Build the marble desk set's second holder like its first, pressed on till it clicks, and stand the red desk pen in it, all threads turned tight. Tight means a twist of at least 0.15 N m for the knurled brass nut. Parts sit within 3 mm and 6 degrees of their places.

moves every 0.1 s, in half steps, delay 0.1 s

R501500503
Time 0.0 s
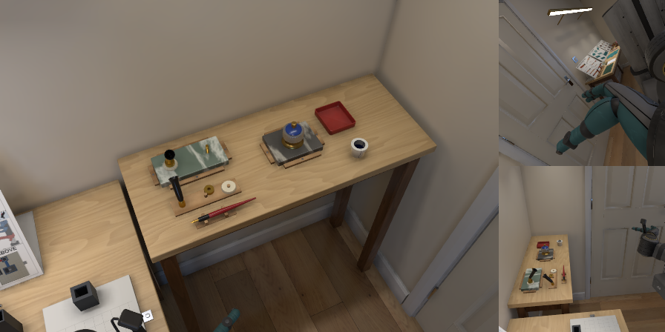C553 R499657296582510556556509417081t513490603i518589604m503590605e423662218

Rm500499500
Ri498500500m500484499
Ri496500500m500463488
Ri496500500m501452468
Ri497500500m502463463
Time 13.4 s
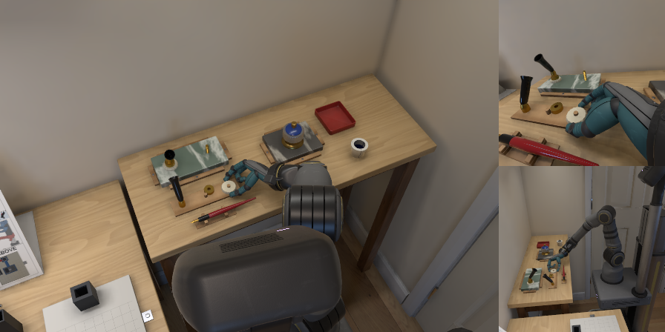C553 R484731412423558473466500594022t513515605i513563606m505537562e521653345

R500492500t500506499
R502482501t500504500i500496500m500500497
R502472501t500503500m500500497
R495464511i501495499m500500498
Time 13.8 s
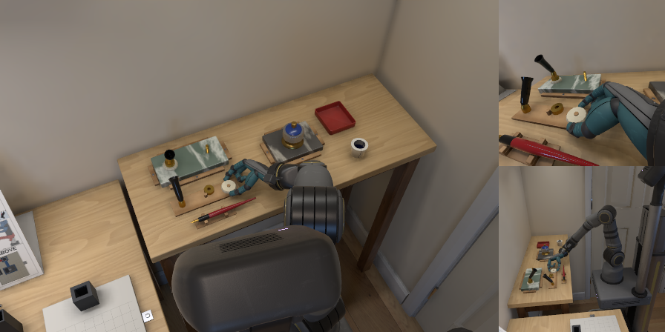C553 R484730412423558473467500594020t513517604i513562605m505537559e522652344

R483460530500504500500
R469458552500506500500
R459456571500508500500
R452464583500508500500
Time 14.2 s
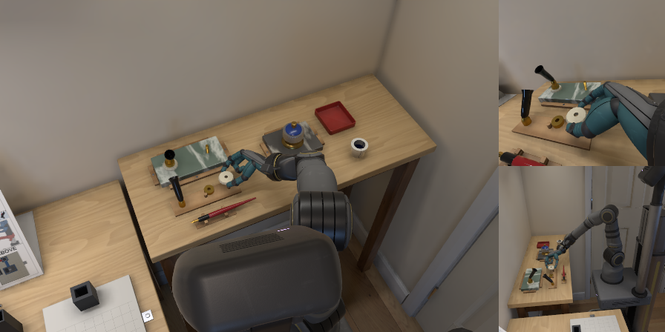C553 R481724415423558474468500595021t513516605i513561605m505537557e524652342

R447474590500508500500
R449488586500508500500
R457498575501508503500
R471504553501506503500t500505499
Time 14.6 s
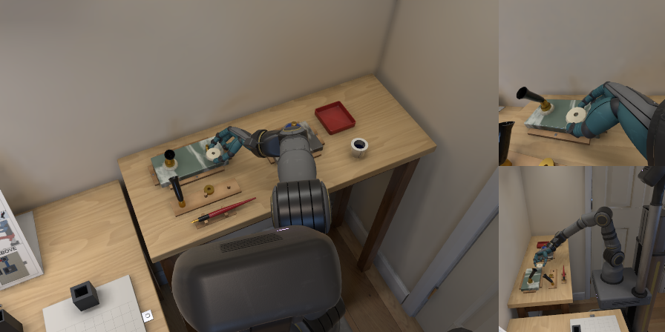C553 R473719430422558477472500596021t513516605i513561605m505537557e516654349

R483504530
Rt501506499i500495499m500500499
R498500503500502500500t501504500i500496500
hold
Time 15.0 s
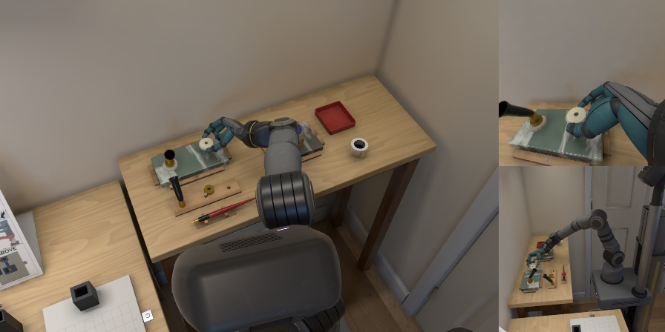C553 R469720436421557479474500597020t513516604i513562605m505537557e512657354

hold
R502502501m500500501
R501504503503500499500
R501508503
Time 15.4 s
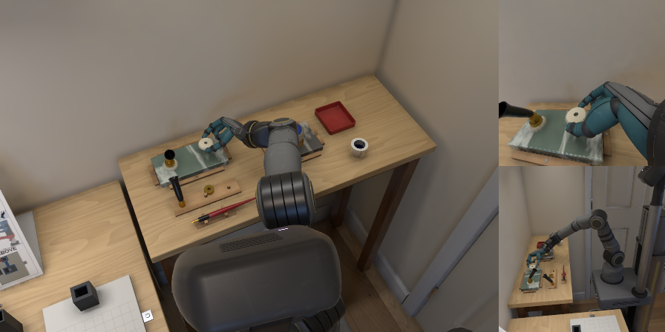C553 R469720437421558479474500597021t513516605i513562606m505537557e512657353

R502510501
R502514501
R502516501
R502522501
